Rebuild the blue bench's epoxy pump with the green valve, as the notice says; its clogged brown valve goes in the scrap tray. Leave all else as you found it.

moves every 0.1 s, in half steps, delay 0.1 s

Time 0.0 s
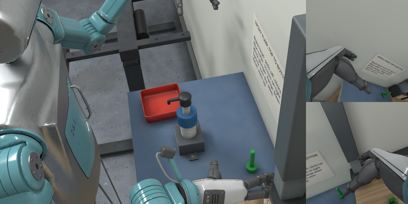C546 R522689374542551576589494455096t515488623i521606624m504606625e435722329 L510678510535532412410486459096t515512623i521394624m504394625e417709531

hold
R500496500 L500496500
R500486500e500488503 L500484500e493482507
R500470500e498472506 L499470499e489462509
R497458500e496460507 L497458500e486448509
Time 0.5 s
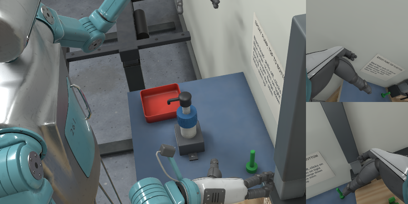C546 R522686374542551576589494455096t515488623i521606624m504606625e435719329 L510675510535532412410486459096t515512623i521394624m504394625e417705532

R497450500e500454506 L497450500e491444510
R500444500e507452504 L500444500e494442510
R501448501e503452503 L501450501e495446506
R500454500500500500500e499454504 L500454500e495448503
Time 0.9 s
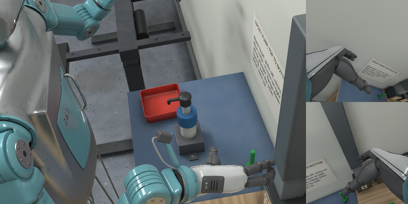C546 R521675374542551576589494455096t515488623i521606624m504606625e436709330 L510664510535532412410486459096t515512623i521394624m504394625e415693534

R500456500e496456504 L500456500e495450503
R500456500e497456503 L500456500e495450503
R500458500e497456503 L500458500e495452503
R500458500e499456504 L500456500e495452503
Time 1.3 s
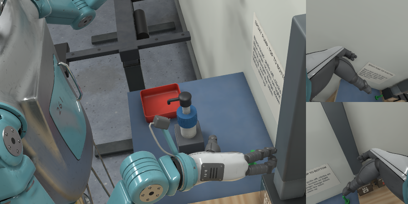C546 R521665374542551576589493455096t515488623i521606624m504606625e436700331 L509655510535532412410486459096t515512623i521394624m504394625e414683534

R500458500e497458503 L500458500e495452503
R501460499e497458503 L501460501e495452503
R501460499e497458503 L501460501e495454503
R500458500e499458504 L501458499e495454503
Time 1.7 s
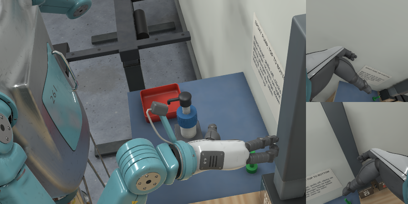C546 R521657374542551576589493455096t515488623i521606624m504606625e435691332 L510646510535532412410486459096t515512623i521394624m504394625e413673535

R500464500e495460506 L501464499e493456502
R500476500e489466506 L500476500e492462501
R500490500e492482506 Le492478501
hold
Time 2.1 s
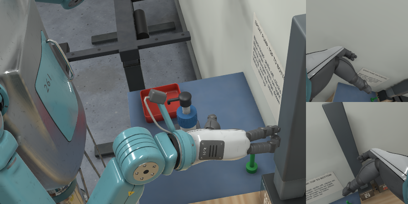C546 R521651374542551576589493455096t515488623i521606624m504606625e433684333 L510641510535532412410486459096t515512623i521394624m504394625e412666535

hold
hold
hold
R500498500
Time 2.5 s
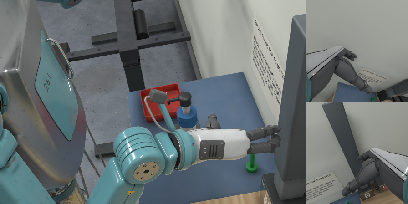C546 R521652374542551576589493455096t515488623i521606624m504606625e434685333 L510641510535532412410486459096t515512623i521394624m504394625e412666535

Rm500499500 L500498500
Ri498500500m500488501
Ri496500500m500457488
Ri495500500m501442464
Rm502456455
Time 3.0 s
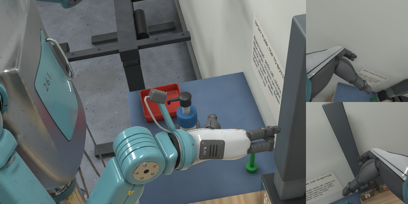C546 R522652374542551576589493455082t515488623i518606624m504563613e434685333 L510641510535532412410486459096t515512623i521394624m504394625e412666535

Ri498500500m502480465
hold
Rm500498493
Rm500500495
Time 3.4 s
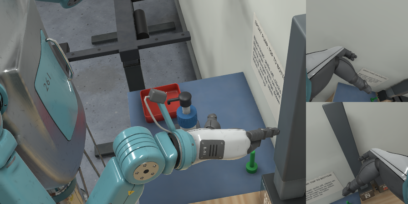C546 R522652374542551576589493455072t515488623i516605624m506544578e434685333 L510641510535532412410486459096t515512623i521394624m504394625e412666535

R497504503t500505501i499495501m500500497 L500502494503502500500t500496501i500505501m500505500
R492514509499498501500t500510501i499489501 L497504482508508497500t500490501i500510501m500511500
R486530519499494501500t500512501i500488501 L495508466515514495500t500490501i500512501m500512500
R476550533499488504500t500513500i500487500 L491514450521520492500t500488500i500512500m500512500
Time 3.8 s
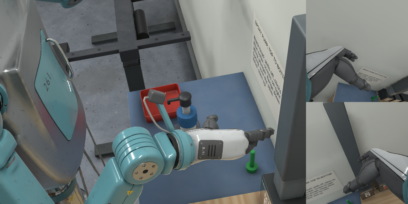C546 R520655376540551576590494457057t515497624i515595625m506544575e431686333 L509642507531536412408490463084t515503624i521404626m504403625e412666535

R469568544499486504500t500512500i500487500 L489516440526524491500t500488500i500511500m500512500
R464578553497484503500t500513500i500487500 L490518435526526491500t500488500i500511500m500512500
R462582555497484503500t500514500i500487500 L490518435526526491500t500487500i500511500m500512500
R462582555498484506500t500512500i500489500 L490518435528526490500t500499500i500502500m500503500
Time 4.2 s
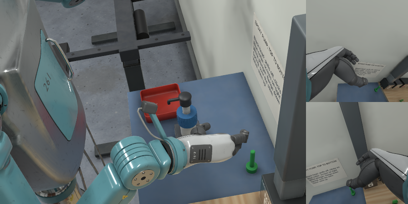C546 R512670386530553579594495467034t515512624i515579625m506544575e419690336 L507646494518551416402501479056t515489624i521418626m504418625e415665534

R461584553498484506500t500510500i500495500 L488518436528526490500t500491499i500505499m500503499
R461584553498482506500t500502500i500496500 L489518434526526491500t500501500i500502500m500502500
R462580552497482503500t500502500 L489520434526526491500t500496500i500505500m500505500
R466576550497484503500i500497500 L490520435528526490500t500494500i500504500m500502500
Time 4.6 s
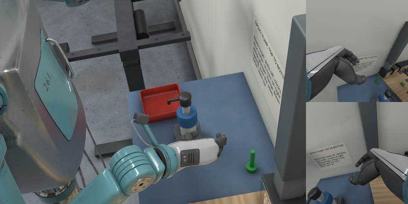C546 R504687397519556581598498479023t515520624i515572625m506544574e409691338 L504651481507566425401510499048t515486624i521422625m504422625e420665533

R471566541499488504500t500511498i501489498m500500498 L490522435528526490500t501477496i500514498m500506499
R479546530499492504500t500501500i500499500m500500499 L489522437526526491500t500498500i500501500m500501500
R488526516499494501500i500502500m500500501 L488524436528526493500
R495510506t500496501m500500501 L489524434529526491500
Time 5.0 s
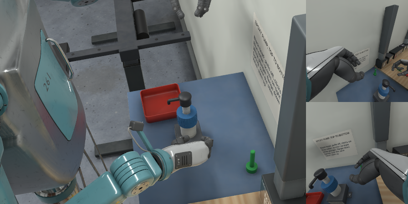C546 R499697404512557581599500485018t515524624i516569625m506543574e405691339 L502656468499580439403514520036t515477624i521427625m504425625e426664530

R499502501 L489524434528526490500i500497500
L488526436526526491500
L488528438526526491500
L489530437528526490500
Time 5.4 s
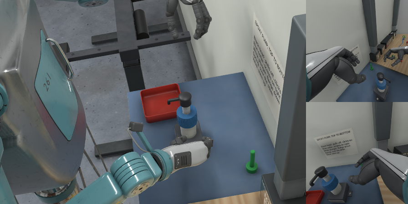C546 R499698404512557581599500486020t515522625i516571625m506544574e405691339 L499662455495590457410514541042t515482624i521425625m504424625e434663525

L489532437528526490500
L488534438526526491500
L489538443526526491500
L490542445528526490500
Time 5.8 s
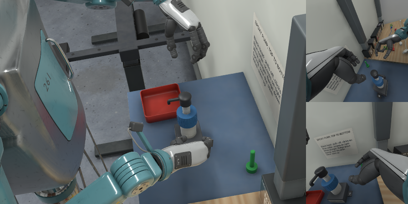C546 R499698404512557581599500486020t515522625i516571625m506544574e405691339 L497670443495597477420510560042t515482624i521424625m504424625e442662517

L490548451528526490500
L492554458526526491500
L492552469524522491500
L496546483515514495500
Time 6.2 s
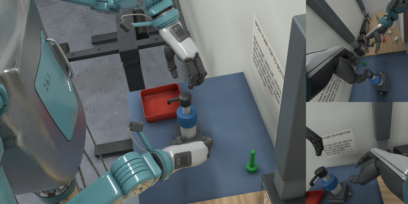C546 R499698404512557581599500486020t515522625i516571625m506544574e405691339 L495680435499600497433502574042t515482624i521424625m504424625e446663511

L497532495507508498500
L500516500
hold
L500500500
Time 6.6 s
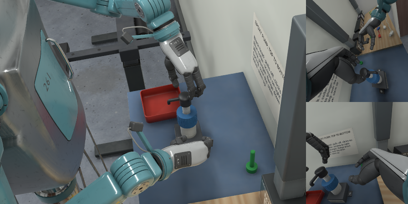C546 R499698404512557581599500486020t515522625i516571625m506544574e405691339 L495685434500600500436500576042t515482624i521424625m504424625e446664510

hold
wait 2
L501510501
L501522501
L500534503
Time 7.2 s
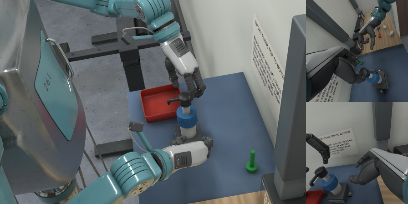C546 R499698404512557581599500486020t515522625i516571625m506544574e405691339 L495687435499600500435500576042t515482624i521424625m504424625e445665510

L499538501
L499536501
L500526500
hold
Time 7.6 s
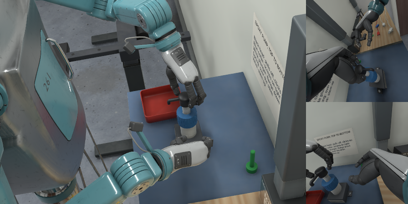C546 R499698404512557581599500486020t515522625i516571625m506544574e405691339 L495694435499600500435500576042t515482624i521424625m504424625e442667511

L500504500
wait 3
Lt500495500i500504500m500505500
hold
Lt500495500i500504500m500505500
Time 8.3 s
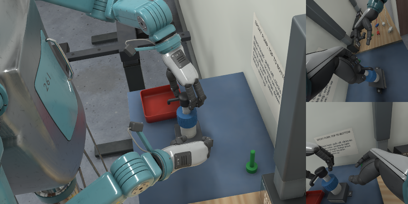C546 R499698404512557581599500486020t515522625i516571625m506544574e405691339 L495694435499600500435500576038t515480624i521426625m504427625e442667511

Lt500496500i500504500m500505500
Lt500496500i500504500m500505500
Lt500496500i500504500m500505500
Lt500496500i500504500m500505500
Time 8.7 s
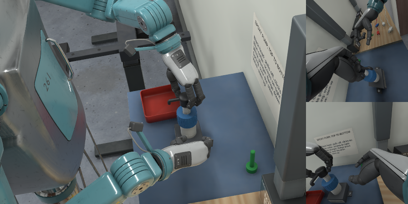C546 R499698404512557581599500486020t515522625i516571625m506544574e405691339 L495694435499600500435500576028t515475624i521431625m504433625e442667511

Lt500501500i500504500m500499500
Li500505500m500499500
Lt501487496i500506498m500504498
Lt502473492i499512496m500509497
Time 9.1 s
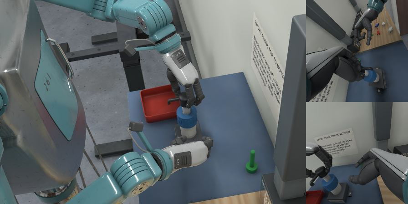C546 R499698404512557581599500486020t515522625i516571625m506544574e405691339 L495694435499600500435500576027t515476625i521435626m504433625e442667511

Lt502476493i499510496
L500498500i499512496
L500494500t502478493i500514496m501509497
L500490500
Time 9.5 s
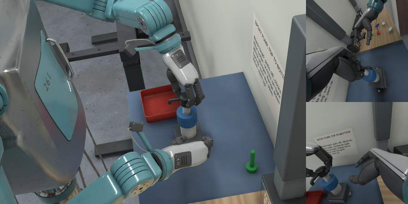C546 R499698404512557581599500486020t515522625i516571625m506544574e405691339 L495694435499600500435500576023t516472624i521434625m504434625e442667511

L501486501t502476492i499515495
L503480500t502472490i499516494m500510496
L501476499500500497500t502469488i499519493m500511496
L497482500t502471489i499517494
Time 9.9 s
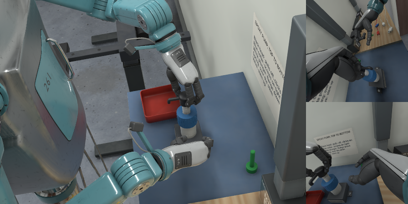C546 R499698404512557581599500486020t515522625i516571625m506544574e405691339 L496691435500600499435501576022t516472624i522435625m504435625e443666511

L499488501t501477492i499513496m501508497
L500488500
hold
hold
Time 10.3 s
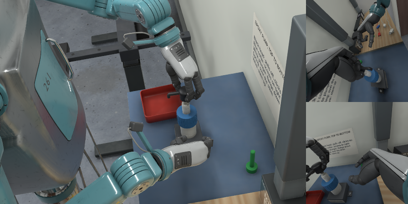C546 R499698404512557581599500486020t515522625i516571625m506544574e405691339 L495688435500600500435500576022t515472624i522435625m504434625e444665511

hold
L490496502500506500500t502480494i498512496m500508497
L478492504500514500500t502484495i498509497m500507498
L462502507500524500500t502487496i498508497m500506498
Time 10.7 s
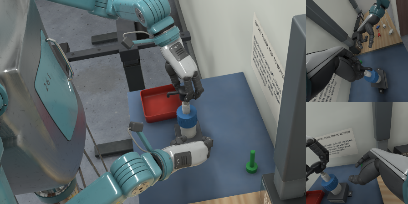C546 R499698404512557581599500486020t515522625i516571625m506544574e405691339 L494688435500600500438500578022t515472624i522435625m504434625e443665512

L452522509500532500500t501489497i499507498m501505498
L452542509500536500500t501490498i500506499
L459554507500538503500t500491498m501504499
L466560505500538503500t500491498i499505499
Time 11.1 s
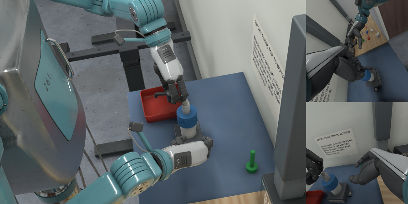C546 R499698404512557581599500486020t515522625i516571625m506544574e405691339 L485693436501600500457500590023t516473624i521434625m504434625e438667517

L470562503500538500500t500492498
L475564504500538500500i499504499
L478566504500538500500
L480568504500538500500m500504499
